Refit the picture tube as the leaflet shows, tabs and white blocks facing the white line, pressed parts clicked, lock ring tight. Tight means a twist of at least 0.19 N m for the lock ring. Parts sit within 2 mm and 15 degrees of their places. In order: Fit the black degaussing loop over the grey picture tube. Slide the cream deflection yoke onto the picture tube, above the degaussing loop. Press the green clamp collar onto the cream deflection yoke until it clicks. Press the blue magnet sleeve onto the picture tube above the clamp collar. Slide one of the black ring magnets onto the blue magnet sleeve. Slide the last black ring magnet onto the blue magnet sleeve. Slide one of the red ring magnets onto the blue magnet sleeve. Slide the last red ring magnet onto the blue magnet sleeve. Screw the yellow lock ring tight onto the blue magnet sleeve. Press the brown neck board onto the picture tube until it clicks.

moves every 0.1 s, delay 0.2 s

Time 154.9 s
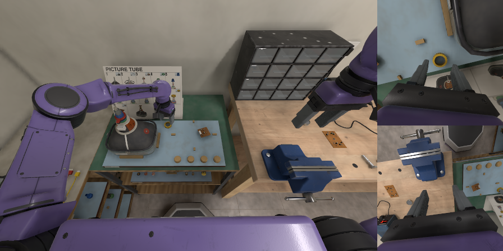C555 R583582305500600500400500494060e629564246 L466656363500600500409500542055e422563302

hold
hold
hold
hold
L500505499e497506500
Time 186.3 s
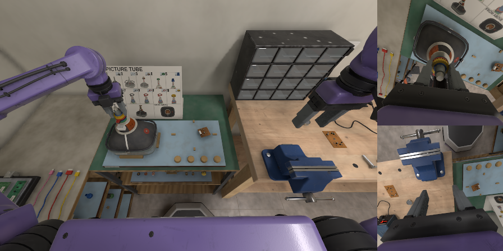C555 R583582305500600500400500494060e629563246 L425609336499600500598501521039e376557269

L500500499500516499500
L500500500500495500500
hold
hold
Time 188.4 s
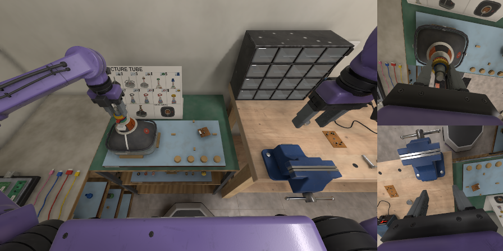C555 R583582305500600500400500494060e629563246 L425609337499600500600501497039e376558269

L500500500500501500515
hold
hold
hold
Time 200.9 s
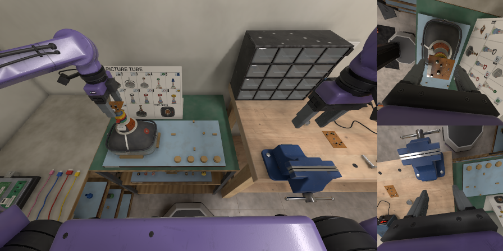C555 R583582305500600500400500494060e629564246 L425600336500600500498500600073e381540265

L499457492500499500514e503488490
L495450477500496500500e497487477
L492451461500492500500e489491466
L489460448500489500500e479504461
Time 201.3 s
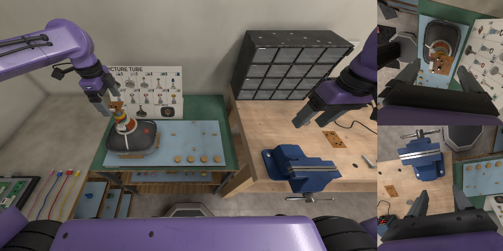C555 R583582305500600500400500494060e629563246 L425589334500600500497500600094e382537262

L488470444500489500500e474517464
L489481452499491500500e476523473
L492489465499494500500e482522483
L495494479499496501500e490515491
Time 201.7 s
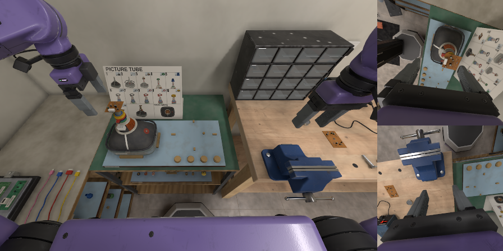C555 R583582305500600500400500494060e629564246 L422579321500600501488499599094e375540251

hold
hold
hold
hold
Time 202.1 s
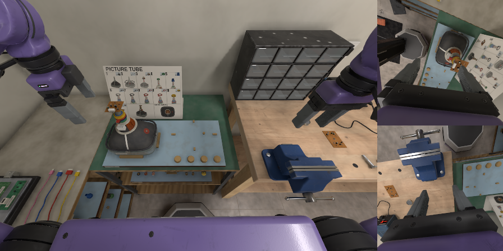C555 R583582305500600500400500494060e629563246 L421576314500600501483499599094e372543249

hold
hold
hold
hold
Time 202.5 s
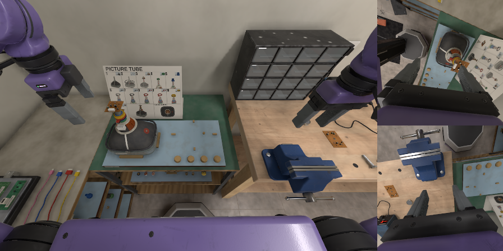C555 R583581305500600500400500494060e629563246 L421576314500600500483500599094e372543249

hold
hold
hold
hold
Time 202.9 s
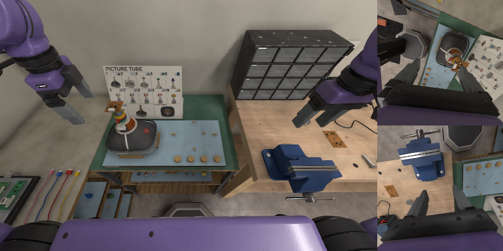C555 R583581305500600500400500494060e629563246 L421576314500600500483500599094e372543249

done
